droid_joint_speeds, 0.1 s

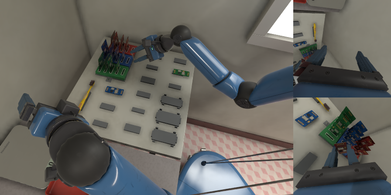R joints 5 18 96 19 -68 101, 688 -202 84, 71 24 -66, 70 -36 62, 31. L joints 7 20 121 19 -83 -69, 653 217 266, 85 -21 -48, 53 44 73, 94. Torso joints 561. Base. Camera 363 282 653, 25 -48 -84, -84 -54 6

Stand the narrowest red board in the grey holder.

[0.34, 0.31, -0.48, 0.39, 0.24, 1.49, 0.75, 0.00, 0.00, 0.00, 0.00, 0.00, 0.00, 0.00, 0.000, 0.000, 0.000, 0.00]
